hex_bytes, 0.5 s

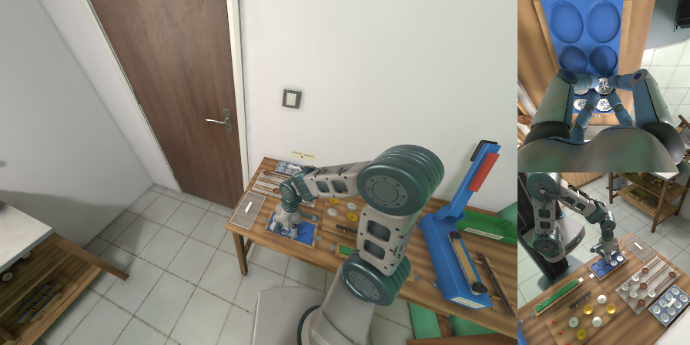R 112 680 362, 0 100 0, -92 0 -40, 26, tips 0 -23 156, 22 0 156, 0 22 156, -22 0 156. Base. Camera 716, 0 70 72, 100 0 0

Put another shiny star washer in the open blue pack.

65B6BD681800800800BF58007FD80D80780080C80080F7FF7EE800801800800800
